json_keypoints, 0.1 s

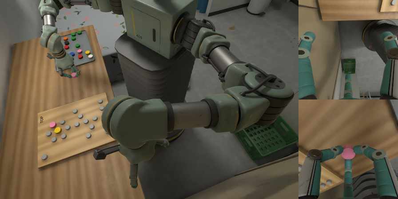R 395 -324 861, -1 -1 -100, -99 13 1, 26, tips 0 -21 146, 18 11 146, -18 11 145. L 496 329 1078, 0 0 -100, 0 -100 0, 142, tips 0 82 147, 71 -41 147, -71 -41 147. Base. Camera 557 441 1574, -37 -37 -85, -66 75 -4
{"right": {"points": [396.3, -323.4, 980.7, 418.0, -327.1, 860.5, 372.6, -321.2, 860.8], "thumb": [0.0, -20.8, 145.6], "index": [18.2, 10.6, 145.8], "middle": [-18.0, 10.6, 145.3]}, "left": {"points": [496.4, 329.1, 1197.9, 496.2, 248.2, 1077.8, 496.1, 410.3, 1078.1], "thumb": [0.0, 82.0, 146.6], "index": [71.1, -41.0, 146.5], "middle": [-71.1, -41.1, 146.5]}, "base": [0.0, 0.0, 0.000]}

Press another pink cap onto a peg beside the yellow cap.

{"right": {"points": [447.9, -270.1, 980.9, 463.4, -271.1, 860.9, 432.5, -268.5, 860.9], "thumb": [0.0, -11.8, 141.7], "index": [6.0, 3.2, 139.8], "middle": [-6.4, 4.2, 139.7]}, "left": {"points": [496.2, 329.2, 1197.8, 496.2, 248.3, 1077.8, 496.0, 410.4, 1077.9]}, "base": [0.1, 0.1, 0.000]}
